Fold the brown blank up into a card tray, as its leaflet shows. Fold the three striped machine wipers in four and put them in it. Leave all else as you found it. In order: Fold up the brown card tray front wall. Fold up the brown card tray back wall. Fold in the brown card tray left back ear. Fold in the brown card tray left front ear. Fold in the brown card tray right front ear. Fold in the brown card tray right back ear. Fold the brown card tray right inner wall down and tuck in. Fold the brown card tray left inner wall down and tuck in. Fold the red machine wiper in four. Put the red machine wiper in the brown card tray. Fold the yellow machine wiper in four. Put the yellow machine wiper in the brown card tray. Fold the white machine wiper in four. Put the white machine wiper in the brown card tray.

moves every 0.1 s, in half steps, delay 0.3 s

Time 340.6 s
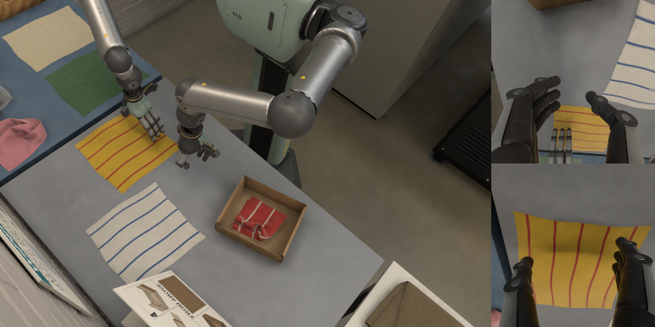C559 R435785454500600501585500448126t500426646i523572647m500571647r477572647e403681510 L484768410500600500436500423040t500529645i523472647m500472647r477472647e541662377

R482492499500474500500t500507500i500490500m500490500r500490500 L473504511498502501500
R482492499500472500500t500507500i500490500m500489500r500489500e498484501 L470506511
R480492500500472500500t500507500i500489500m500489500r500489500 L470508511
R480492500498470501500t500508499i500488500m500489500r500488500 L470508511500500500500
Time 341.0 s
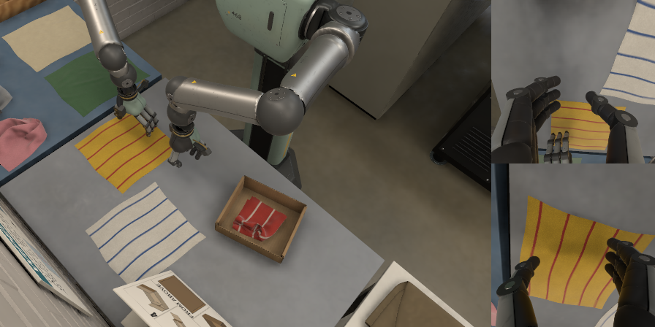C559 R431784454500600500594500465103t500437645i523558647m500558646r477559646e402679512 L478769412500600500436500423040t500529645i523472647m500472647r477472647e536664380

R481494502500470500500t500508499i500488500m500489500r500488500 L469506512
R478494502501470502500t500509499i500488500m500488500r500488500 L469508512500502500500
R480494500500468503500t500509500i500488500m500488500r500488500 L467508510
R480494500498468501500t500510500i500489500m500489500r500489500 L467510510
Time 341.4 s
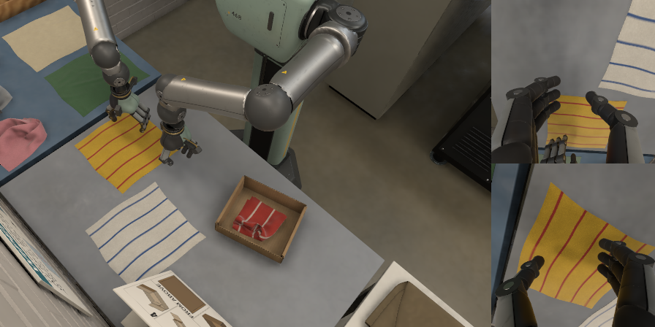C559 R426783454500600500599500486083t500445645i523546647m500546646r477546646e402676513 L471771414500600500435500424040t500529645i523472647m500472647r477472647e530665384

R480496500500468500500t500510500i500495500m500495500r500495500 L469510512
R480496500500468500500t500510500i500496500m500496500r500496500 L469510512500502500500
R482496499500468500500t500511500 L467508510
R482496499500470500500t500501500i500499500m500499500r500499500 L470510511
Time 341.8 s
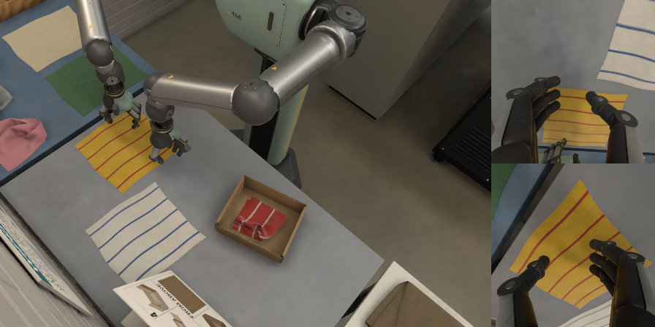C559 R421782454500600500600500509060t500454645i523532647m500532646r477532646e401675515 L463773417500600500434500425040t500529645i523472647m500472647r477472647e523668389

R480498500500470500500t500504500i500496500m500496500r500496500 L470510511500502503500
R482498499498470501500t500501500i500499500m500499500r500499500 L470510511
R483498501498470501500t500505500 L470510511
R483498501501472502500t500505500e499492493 L470510511
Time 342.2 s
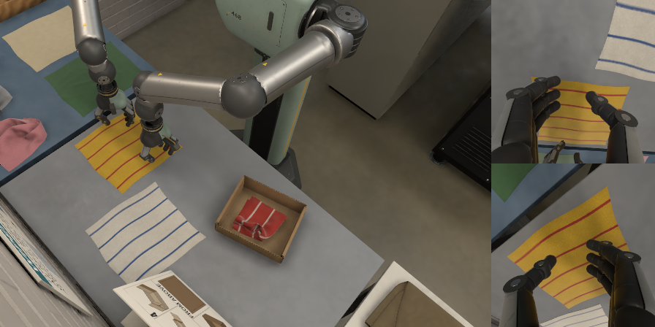C559 R417781453500600500594500533047t500464645i523529647m500529646r477529646e401674516 L456776419501600500434500425040t500529645i523472647m500472647r477472647e517670395

R484500500501474502500t500505500e501490492 L473510511e472510532
R486500498500474500500t500505499i500498499m500498499r500498499 L476510509
R487500500500474500500t500501500i500501500m500501500r500501500 L478510507
R488502501500476500500t500501500i500501500m500501500 L481510508
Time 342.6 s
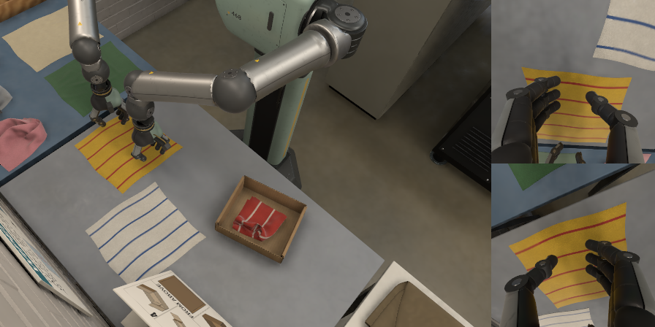C559 R412782454500600500585500553043t500467645i523527647m500527646r477527646e401673516 L449779421500600500433500426040t500529645i523472647m500472647r477472647e512673400

R488500501498480501500 L481508508
R490500500498482501500 L482508506
R496498501500488500500 L491504505
R500498500
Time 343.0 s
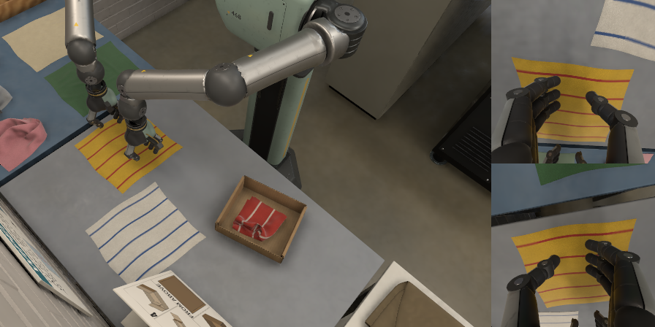C559 R408782453500600500573500568040t500470645i523527646m500527646r477527646e401672516 L443781423500600500433500426040t500529645i523472647m500472647r477472647e508675406

hold
hold
L503498500
hold
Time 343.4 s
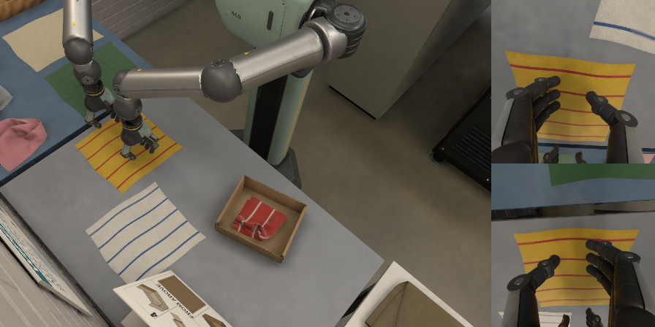C559 R407782454500600500567500575040t500470645i523528646m500528646r477528646e401672516 L440783424500600500433500426040t500529645i523472647m500472647r477472647e506676410

R504504502 L503506500
R506518501 L504518499
R506530501 L504528499
R504534499 L505534496499498498500
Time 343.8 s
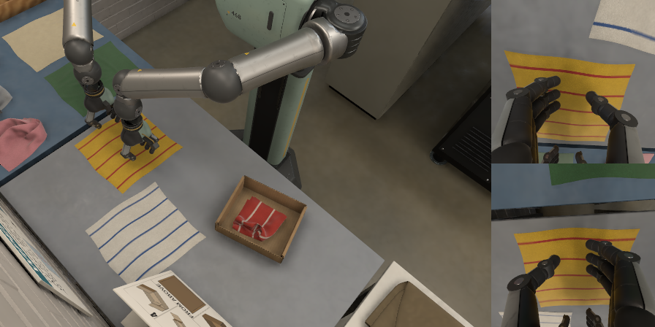C559 R407782453500600500567500574040t500470645i523528646m500528646r477528646e401672516 L440782423500600500433500426040t500529645i523472647m500472647r477472647e506676410

R504534499500500503500 L506536498
R506532501 L504532499500500500500e501536512
R506522501 L504522499e499534508
L507510499e499518506
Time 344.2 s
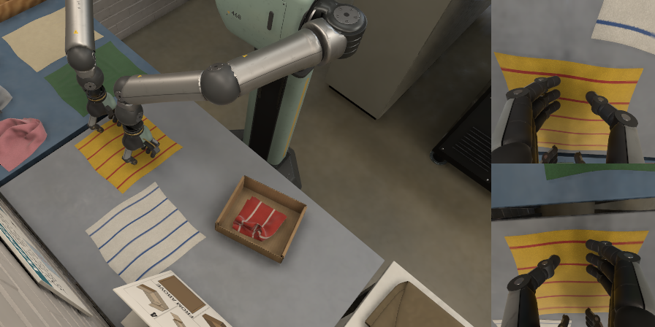C559 R407789453500600500567500574040t500470645i523528646m500528646r477528646e402675514 L441789423500600499434500425040t500529645i523472647m500472647r477472647e505680411

hold
hold
hold
hold
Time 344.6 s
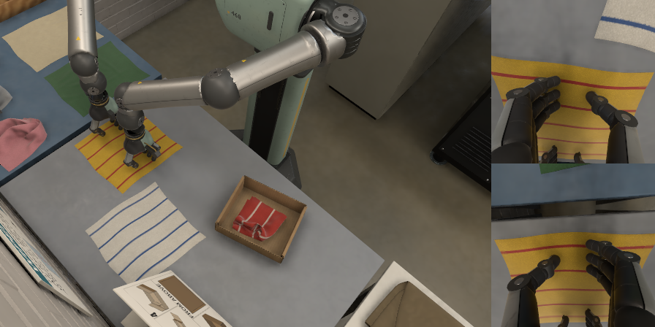C559 R408793453499600500567500574040t500470645i523528646m500528646r477528646e402677513 L441793423500600500434500425040t500529645i523472647m500472647r477472647e506686412

R503498500 L503498500
L504498499
hold
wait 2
R503500500
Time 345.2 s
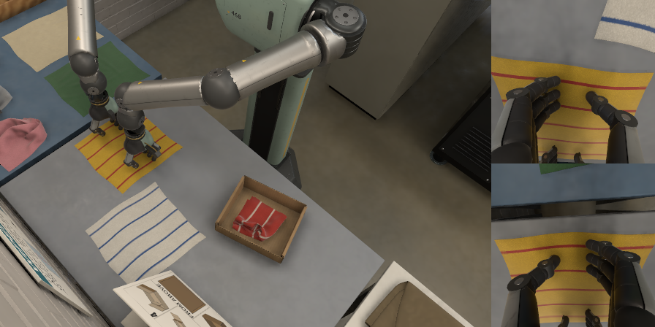C559 R408793453499600500567500574040t500470645i523528646m500528646r477528646e402677513 L441794423500600500434500425040t500529645i523472647m500472647r477472647e506686412

R503502500 L504502502
R503504500 L504504502
R503504500 L503504500
R503504500 L504504499
R503506500 L504504499
L504504499r500499500
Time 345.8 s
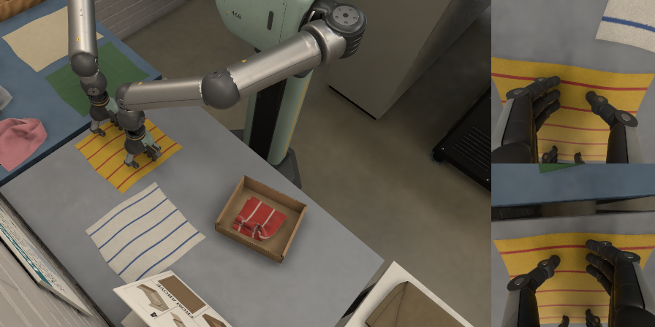C559 R408794453499600500567500574040t500470645i523528646m500528646r477528646e402678512 L441794423500600500434500425040t500529645i523472647m500472647r477472647e506686412

Lt500500499
Rm500500501
Ri500500501r500500501 L503504500
hold
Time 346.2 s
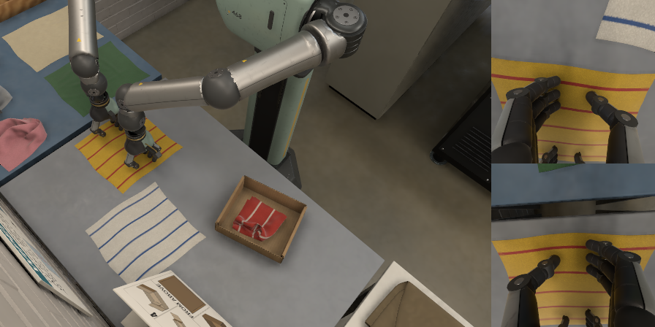C559 R408795453499600500567500574040t500470645i523528646m500528646r477528646e402678512 L441795423500600500433500425040t500530645i523472647m500472646r477473646e506687413

hold
Rt500503500i500497500m500497500r500497500 Lt500497500i500503500m500503500r500502500
Rt500505500i500495500m500495500r500495500 Lt500496500i500505500m500505500r500504500
Rr500495500
R501504502t500505500i500496500m500495500r500495500 Lt500496500i500505500m500504500r500504500
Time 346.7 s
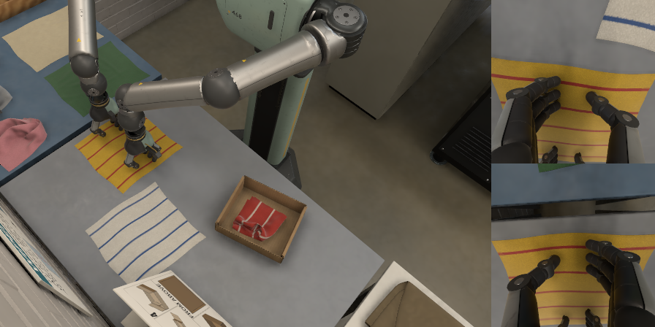C559 R408795453500600501567500574040t500470645i523528646m500528647r477528647e402678512 L441795423500600500433500425040t500529645i523472646m500472646r477473646e505687413

Rt500504500i500496500m500495500r500495500 Lt500496500i500504500m500504500r500504500
Rt500504500i500496500r500495500 Lt500496500i500504500m500504500
Rt500504500i500496500m500496500r500496500 L503504498t500496501i500504501m500504501r500504501
Rt500504500i500496500m500496500r500496500 Lt500496501i500504501m500504501
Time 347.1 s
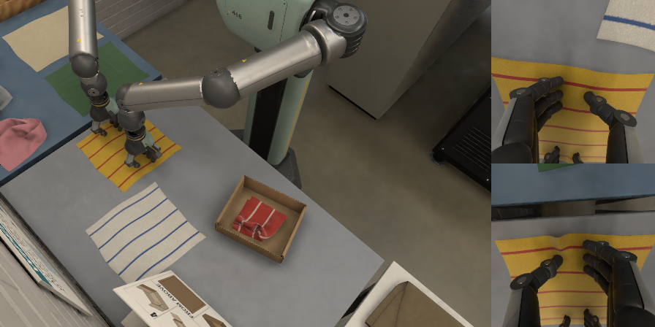C559 R408795453500600500567500574030t500475645i523523646m500522646r477522646e402678512 L441795423500600500433500425031t500526644i523477646m500477646r477477646e505687413

R503504500t500504500m500496500r500496500 Lt500496500i500504500m500504500r500504500
Rt500504500i500497500m500496500r500496500 L504504499t500495500i500505500m500505500r500505500
R503506500t500504501i500497501m500496501r500496501 Lt500495500i500505500m500505500
Rt500504501i500497501m500496501r500496501 Lt500495500i500505500m500505500r500504500
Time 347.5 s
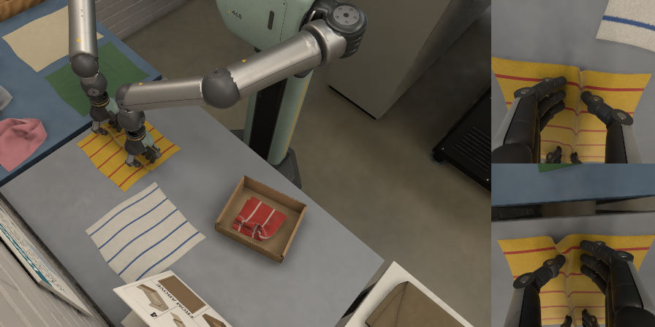C559 R408795453499600500567500574021t500479645i523519646m500518646r477518646e402678512 L441795423500600500433500425023t500522645i523482647m500482647r477481646e505687413

Rt500504501i500497501m500496501r500496501 L503502500t500495500i500505500m500505500r500504500
Rt500505500i500496500m500495500r500495500 Lt500495500i500505500m500505500r500504500
Rt500506500i500495500m500495500r500495500 Lt500495500i500505500m500505500r500504500
R502506503t500506500m500495500r500494500 Lt500495500i500505500m500505500r500504500
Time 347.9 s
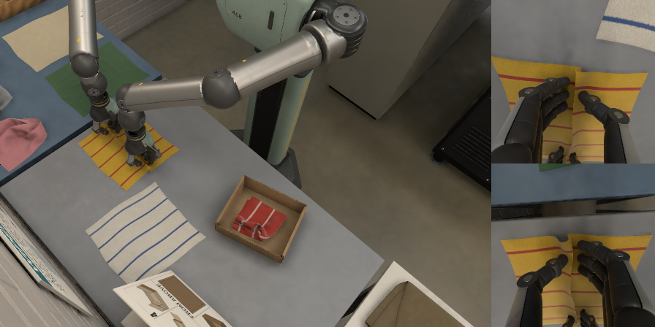C559 R408795453499600500567501574012t500483645i523515646m500513647r477513647e402678512 L441795423500600500433500425012t500517645i523487647m500487646r477486646e506687413

Rt500505500i500496500m500495500r500495500 Lt500495500i500505500m500505500r500504500
Rt500505500i500496500m500495500r500495500 Lt500495500i500505500m500505500r500504500
Rt500503500i500496501m500494500r500494500 Lt500497500i500505500m500505500r500504500
Rt500501499i500496500m500499499 L504504499t500500499i500505500m500501499r500504500
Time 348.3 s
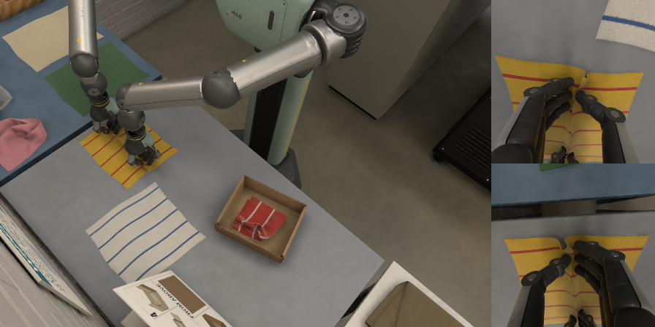C559 R408795453499600500567501574003t500489645i523510646m500509647r477507647e402678512 L441795423500600499433500425003t500512645i523493646m500492647r477490646e505687413

Ri500495500m500499499 Li500504500m500501499r500504500
Rt500501499i500494500r500497499 Lt500499499r500504500
Lr500504501
Rt500504498i500500499m500498499r500498499 Lr500500499
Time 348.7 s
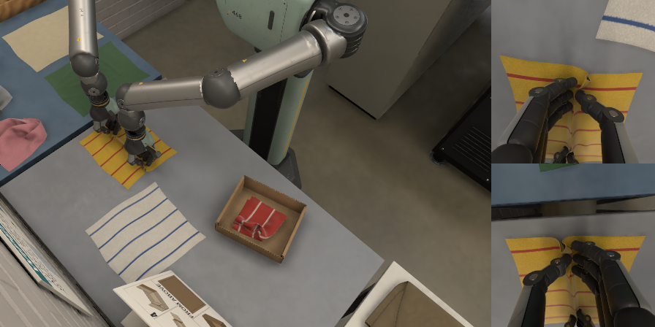C559 R408794453499600500567501574001t500489646i523506647m500507647r477502647e402678512 L441795423500600499433500425002t500512646i523497647m500493647r477494646e505687413

Rt500508497i500500498m500496498r500496498 Lt500494498i500503499m500503499r500501499
Rt500510496i500499498m500495498r500495498 Lt500491496i500505498m500505498r500502498
Rr500495498 Lt500490496r500503499
hold
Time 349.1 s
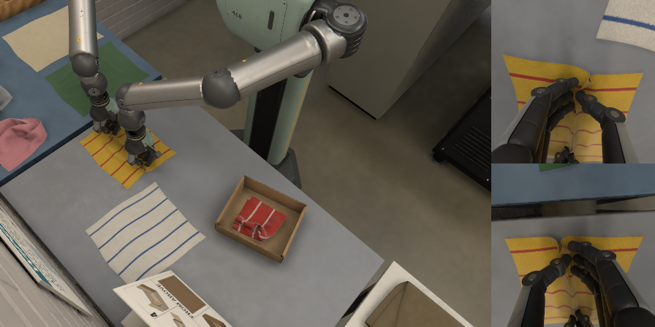C559 R408795453499600500567501574001t500489645i523502646m500507647r477501647e402678512 L441795423500600500433500425002t500512645i523499647m500493647r477497646e506687413

hold
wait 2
R502490503 L504486499
R502474503502500499500 L503470500
R502458503m500494498 L503458500t500492497
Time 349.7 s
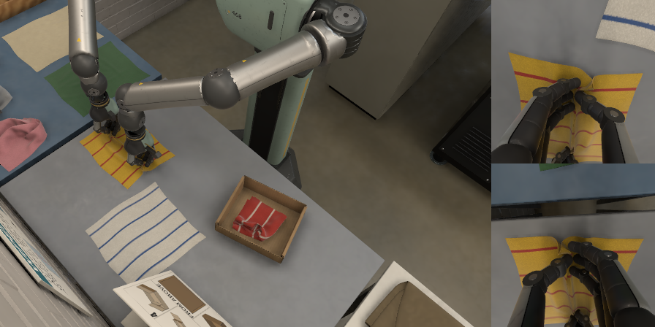C559 R408795453499600500567501574000t500490645i523501645m500508646r477499646e402678512 L441795423500600500433500425001t500511645i523502646m500493646r477498646e506687413

R502450503 L504452502m500506498
R504446502499498498500 L504446502r500502499
R503444500 L504444502m500507498
R501444502 L503444500
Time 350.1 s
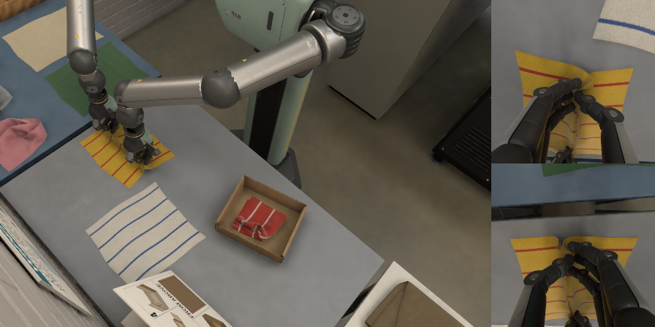C559 R408791453500600500567500575000t500493644i523501645m500508647r477497645e402676514 L441791423500600500433500425000t500510644i523504645m500492647r477498646e506683411

R502444499 L503444500
R502444499 L504444499
R503446500 L503444500
R504448502 L504448502
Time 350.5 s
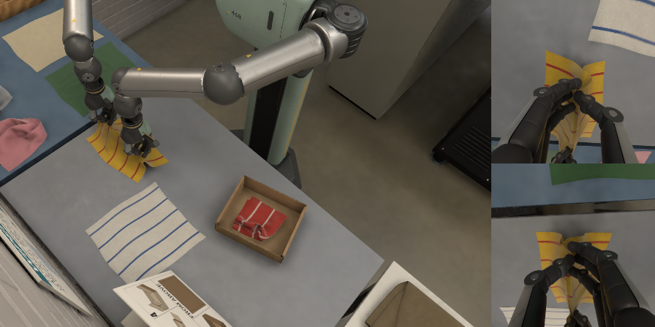C559 R408778454501600499566500575000t500494643i523501645m500509647r477497645e401671518 L441778423500600500433500425000t500509644i523504645m500492647r477499645e507676408

R503450500e503472500 L504450502503500500500
R503456500 L504456499e503464500
R503462500 L503462498e497460510
R504478502 L503476500
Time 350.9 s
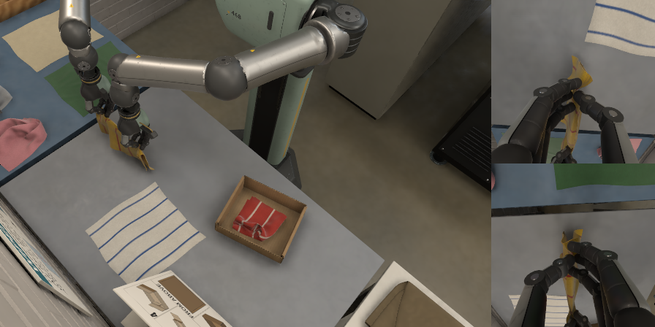C559 R408767453501600499566500575000t500494643i523501645m500509647r477497645e401666521 L441766423500600500433500425000t500509645i523504645m500492647r477499645e508669406

R503490500
hold
Rr500503500
hold
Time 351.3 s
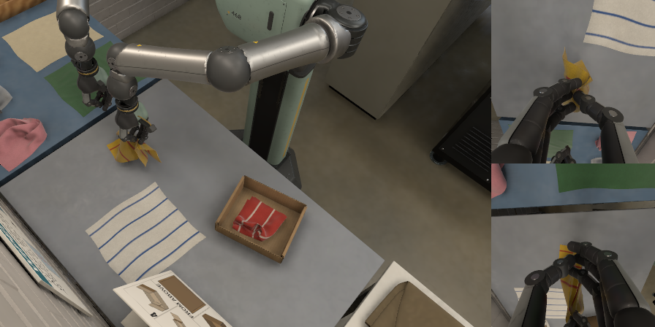C559 R408759453501600499566500575000t500495643i523501645m500508647r477496645e401661522 L441759423500600500433500425000t500509644i523504645m500492647r477499645e509662406

Rr500503500
hold
hold
R503500500
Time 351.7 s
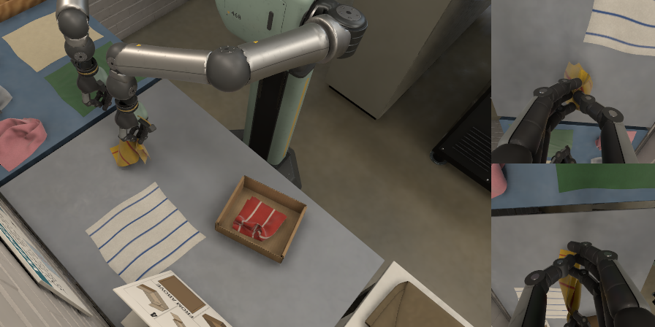C559 R408759453501600500566500575000t500495643i523501645m500508647r477498645e401661522 L441759423500600501433501425000t500509644i523504645m500492647r477499645e509662406

hold
hold
hold
hold
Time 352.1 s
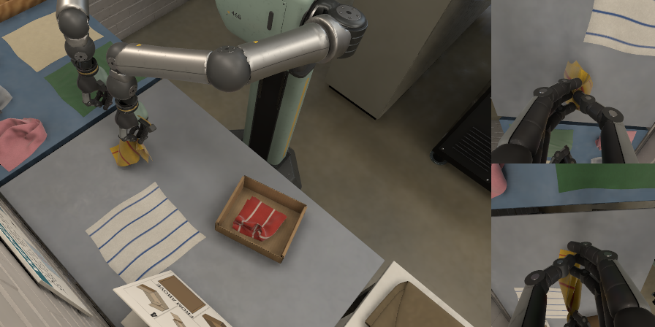C559 R408759453501600500566500575000t500495643i523501645m500508647r477499645e401661521 L441759423500600501433501425000t500509644i523504645m500492647r477499645e509662406

hold
hold
hold
Rt500495503i500508504m500502501r500509504
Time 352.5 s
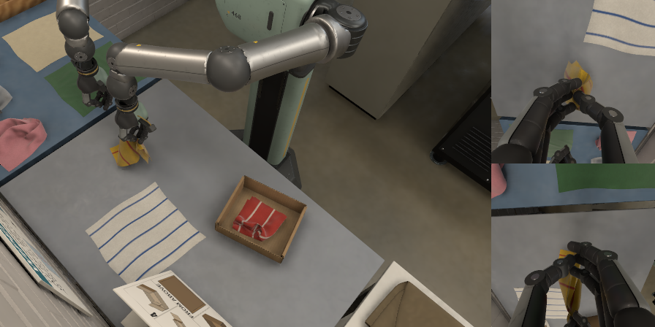C559 R408760453501600500566500575000t500495643i523501645m500508647r477499645e401661521 L441759423500600501433501425000t500509644i523504645m500492647r477499645e509662406

Rt500476509i500526508m500518505r500531509
Rt500450508i500550507m500541505r500557506
Rt500440501i500559500m500560498r500555501
Rt500453497i500549495r500542496
